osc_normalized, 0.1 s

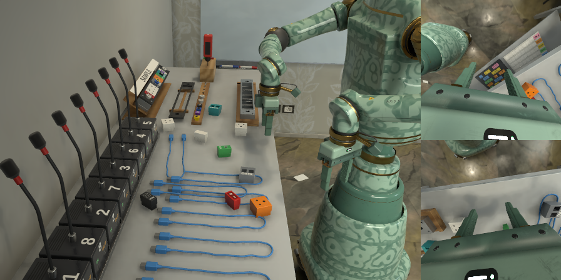R 438 35 894, 0 0 -100, 8 100 0, 63. L 331 371 894, 0 0 -100, 89 45 0, 63. Base. Camera 754 1205 1474, -10 -88 -47, -99 10 1

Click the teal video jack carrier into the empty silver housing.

[0.000, 0.000, 0.000, 0.000, 0.000, 0.000, -0.15, 0.000, 0.000, 0.000, 0.000, 0.000, 0.000, -0.15, 0.061, -0.057, -0.029]
